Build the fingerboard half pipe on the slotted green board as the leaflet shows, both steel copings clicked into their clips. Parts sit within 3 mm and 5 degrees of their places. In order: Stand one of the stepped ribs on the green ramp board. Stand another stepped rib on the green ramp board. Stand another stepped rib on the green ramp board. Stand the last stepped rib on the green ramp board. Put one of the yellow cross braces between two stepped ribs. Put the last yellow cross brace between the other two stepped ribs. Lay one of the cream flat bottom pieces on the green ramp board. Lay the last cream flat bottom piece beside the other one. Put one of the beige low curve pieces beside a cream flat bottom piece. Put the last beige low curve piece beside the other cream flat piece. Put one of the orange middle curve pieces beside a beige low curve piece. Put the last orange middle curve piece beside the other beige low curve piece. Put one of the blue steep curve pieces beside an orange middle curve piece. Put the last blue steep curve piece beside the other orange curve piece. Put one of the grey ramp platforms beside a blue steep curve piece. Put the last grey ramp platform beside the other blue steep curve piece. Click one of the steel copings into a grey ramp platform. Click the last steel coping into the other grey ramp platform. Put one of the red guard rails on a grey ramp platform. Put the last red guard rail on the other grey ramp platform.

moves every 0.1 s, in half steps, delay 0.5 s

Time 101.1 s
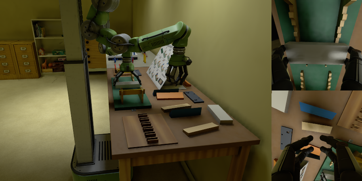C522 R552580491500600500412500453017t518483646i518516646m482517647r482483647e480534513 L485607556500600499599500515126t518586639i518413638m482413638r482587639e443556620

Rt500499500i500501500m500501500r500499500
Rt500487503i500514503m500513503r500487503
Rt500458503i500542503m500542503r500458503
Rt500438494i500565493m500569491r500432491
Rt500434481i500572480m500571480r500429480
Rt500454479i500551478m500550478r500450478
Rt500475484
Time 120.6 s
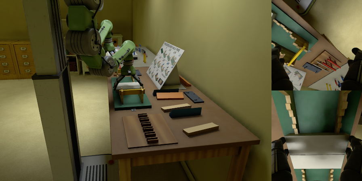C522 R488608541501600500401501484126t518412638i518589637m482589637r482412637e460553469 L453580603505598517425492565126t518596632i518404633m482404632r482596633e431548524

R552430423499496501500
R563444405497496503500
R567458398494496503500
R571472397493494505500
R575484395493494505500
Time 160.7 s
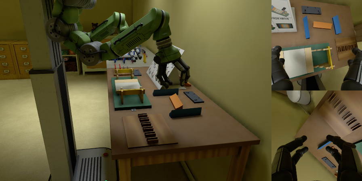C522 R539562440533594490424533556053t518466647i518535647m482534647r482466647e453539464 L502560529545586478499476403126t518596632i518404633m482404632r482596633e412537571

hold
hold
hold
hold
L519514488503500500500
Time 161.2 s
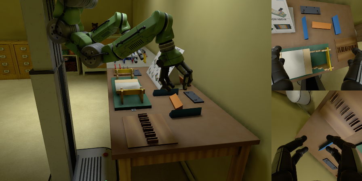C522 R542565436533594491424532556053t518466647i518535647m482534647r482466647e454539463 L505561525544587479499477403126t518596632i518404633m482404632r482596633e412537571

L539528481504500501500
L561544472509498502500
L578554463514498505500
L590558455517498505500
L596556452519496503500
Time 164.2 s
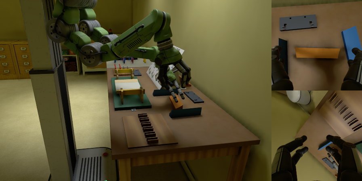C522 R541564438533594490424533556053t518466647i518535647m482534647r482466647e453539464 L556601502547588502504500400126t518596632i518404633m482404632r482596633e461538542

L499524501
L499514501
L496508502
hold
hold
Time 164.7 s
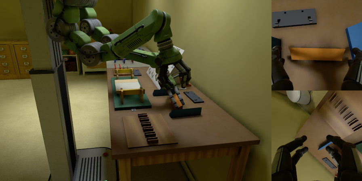C522 R541564438533594490424533556053t518466647i518535647m482534647r482466647e453538464 L556610502547588502504500400126t518596632i518404633m482404632r482596633e463537541

L499498501
hold
hold
hold
Lt500494505i500505503m500506504r500494504
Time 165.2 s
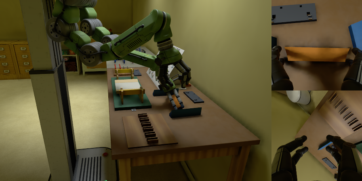C522 R541564438533594490424533556053t518466647i518535647m482534647r482466647e453538464 L556613502547588501504499400126t518596632i518404633m482404632r482596633e464538540

Lt500488509i500511507m500511508r500488508
Lt500488509i500511507m500512508r500488508
Lt500488508i500510506r500490507
Lt500501500i500503502r500498501
Lt500498500i500508504m500510505r500494503
Lt500495502i500513506m500515507r500489505
Lt500493503r500487506
Lt500493503m500513506
Li500510505
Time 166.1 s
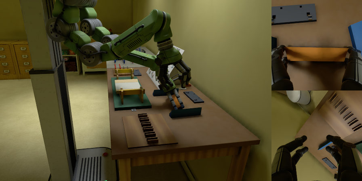C522 R541564438533594490424533556053t518466647i518535647m482534647r482466647e453538464 L556613502547588501504499400126t518586640i518411638m482411638r482587639e464538540

hold
Lt500493504
hold
Rt500505500i500495500m500495500r500505500 L499494501
L499484501
Rt500505500i500495500m500495500r500505500 L492456503500508500500
Rt500501500i500498500m500498500r500501500 L479420508500524500500
Rt500505499i500494499m500493499r500506499 L458400516500542503500
Rt500503500i500497500m500497500r500502500 L436396525500558508500
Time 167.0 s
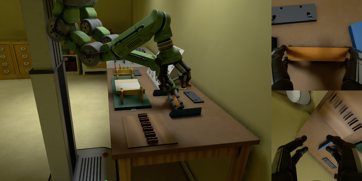C522 R541564438533594490424533556053t518466647i518534647m482534647r482466647e453538464 L556613502546589502504500400126t518587639i518413639m482414639r482587639e464538540

Rt500504499i500495499m500495499r500505499 L418406533502568513500t500492503m500511505e447500549
Rt500500501i500499500m500501500r500500501 L407418539502572513500
Rt500499500m500501500 L398434542502574507500
Ri500501500m500501500 L391448544501576501500
L384466543497576497500
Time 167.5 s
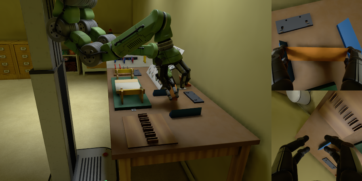C522 R541564438533594490424533556039t518473646i518528646m482527647r482473646e453538464 L550596504544589491482500402126t518587639i518413639m482414639r482587639e457538546

L381486540493574493500
L381514532491572495500
L388542522493564499500
L406566511494548500500
L434580504497524500500
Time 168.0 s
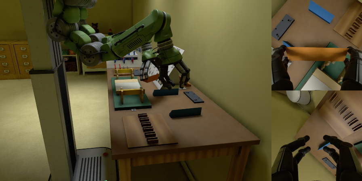C522 R541564438533594490424533556037t518473647i518526646m482526646r482473647e453538464 L523578514526591469424499435126t518586638i518413639m482413639r482587639e439538559

L462570500
L483544501
L494520500
Le503508497
hold
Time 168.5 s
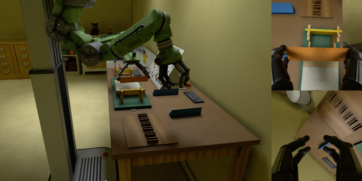C522 R541564438533594490424533556037t518473647i518526646m482526646r482473647e453538464 L495587520508588453401501484126t518586638i518413639m482413639r482587639e417540567

hold
Lt500492504i500510504
L499504501501500501500
L497516500503500500500
L497520497
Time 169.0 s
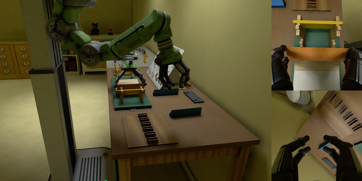C522 R541564438533594490424533556037t518473647i518526646m482526646r482473647e453538464 L491596519507588453401500485126t518586638i518413639m482413639r482587639e412543569

L498514493
L498510493
L497510497
L497512500
L499512501
L497508500
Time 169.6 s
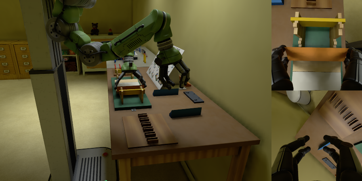C522 R541564438533594490424533556037t518473647i518526646m482526646r482473647e453538464 L491599519507589454401500485126t518586639i518413638m482413639r482586639e413543569

L492504500
L489502500
L487502499
L490502499501500499500
L494502500
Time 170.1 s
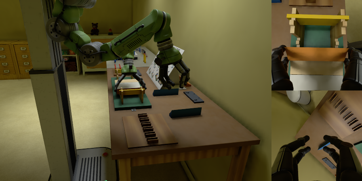C522 R541564438533594490424533556037t518473647i518526646m482526646r482473647e453538464 L491602518507589454401500485126t518586639i518413638m482413639r482586639e413544569

L499502501t500492504i500512506r500489505
L503504503
L504502501
L504502501
hold
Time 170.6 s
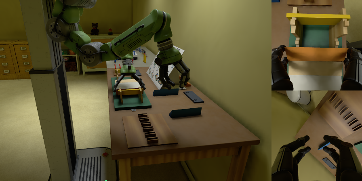C522 R541564438533594490424533556037t518473647i518526646m482526646r482473647e453538464 L490603518507589455401501485126t518585639i518412637m482412638r482586639e412544569

hold
hold
Lt500496502i500506503m500506503r500495502
L499498501t500499500i500500501m500500501r500500501
Lt500501499i500499499m500499499r500501499
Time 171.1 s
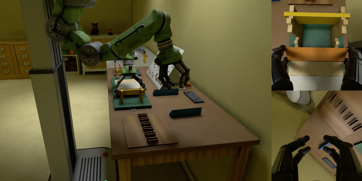C522 R541564438533594490424533556037t518473647i518526646m482526646r482473647e453538464 L491603518507589455401500485126t518585639i518413638m482413638r482586639e412544569

Lt500502499i500498499m500498499r500501499
Lt500502498i500498498m500498498r500502498
Lt500503498i500497498m500497498r500503498
L499488501t500507494i500492495m500492494r500509494
L499474501t500507495i500494497r500508495
L499460499m500495497
L499450499i500499499m500498499
L497446500t500501499
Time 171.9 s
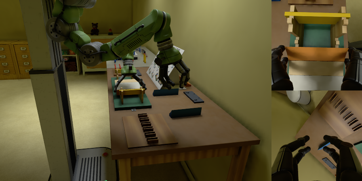C522 R541564438533594490424533556037t518473647i518526646m482526646r482473647e453538464 L491603519507589455401501485126t518588637i518410636m482410637r482588638e412544569

Re500498500 L499448501e506494497
L497468500
hold
hold
hold
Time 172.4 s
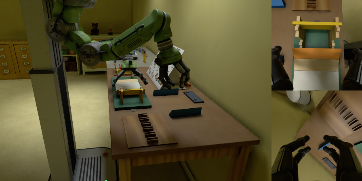C522 R541564438533594490424533556037t518473647i518526646m482526646r482473647e453538464 L491594519508589455401501485126t518595632i518404633m482403632r482596633e412542569

hold
hold
L500500500
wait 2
L497500500
hold
L497496500t500498502i500503502m500502501r500498501
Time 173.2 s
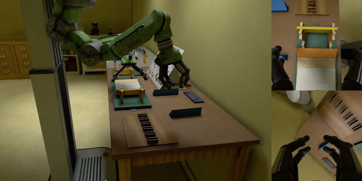C522 R541564438533594490424533556037t518473647i518526646m482526646r482473647e453538464 L491589519507589455401501485126t518596631i518404633m482403632r482596632e413541569

L496476499496500499500t500492507i500509506m500508505r500492505
L496454499494500497500t500489509i500512508m500512507r500488507
L499448501499500499500t500488508i500511507m500511507r500489507
L501454501504500501500t500488508i500511507m500510507r500489507
L500472500t500489506i500512507m500511507r500489507
L499490501t500492505i500511506m500511507r500490507
L499498501501500501500t500493502i500511503m500513504r500489504
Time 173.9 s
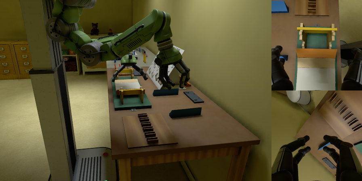C522 R541564438533594490424533556037t518473647i518526646m482526646r482473647e453538464 L491587518508588454401501485126t518593634i518407634m482405634r482594634e413541569

Lt500494501i500511501m500512502r500488502
Lt500494500i500512500m500511500r500488500
Lt500496500i500512500m500512500r500488500
Lt500495500i500512500m500512500r500488500
Lt500491500i500512500m500513500r500488500 B501499495
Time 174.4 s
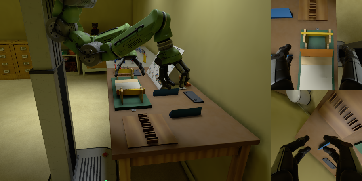C522 R541564438533594490424533556037t518473647i518526646m482526646r482473647e453538464 L491577518508589455401501485126t518576645i518424645m482422644r482578644e414538568

Lt500490500i500512500m500513500r500488500 B503497486
Lt500490500i500512500m500513500r500488500 B505495475
Lt500491500i500512500m500513500r500488500 B507492464
Lt500491500i500512500m500512500r500488500 B509489455
Lt500491500i500512500m500512500r500488500 B511487447
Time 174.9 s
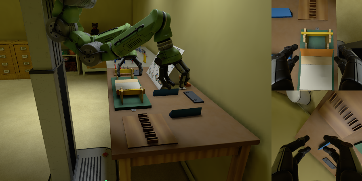C522 R541564438533594490424533556037t518473647i518526646m482526646r482473647e453538464 L491577518507589455401500485109t518567647i518442647m482441646r482559647e414538568

Lt500490500i500505500m500505500r500490500 B513486440
L499500499t500490500i500505500m500505500r500495500 B514485433
Lt500490500i500503500m500503500r500496500 B514483427
Lt500489500r500498500 B515482424
Lt500497499i500506499m500506499r500493499 B516482422
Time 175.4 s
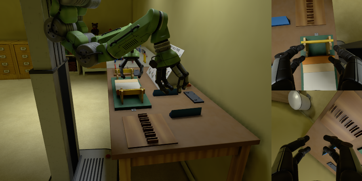C522 R535563422532594487430533564037t518473647i518526646m482526646r482473647e451538457 L495577507503589454400501495076t518552647i518460647m482460646r482542647e424538565

Lt500499500i500501500m500501500r500499500 B516481421
Lt500499500i500501500r500499500 B515481420
Lt500494499i500505499m500504499r500496499 B515481421
Lt500498500i500499500m500499500r500502500 B515483425
Lt500498500 B514484430
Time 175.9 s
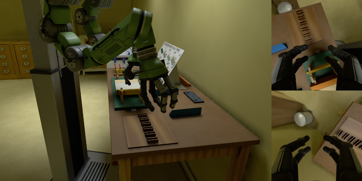C522 R516564385527594479449533580037t518473647i518526646m482526646r482473647e443538440 L499578478491589455402500521053t518536647i518468647m482467646r482532647e444538552

B513485436
B512486442
B510488450
B508491459
B506493469
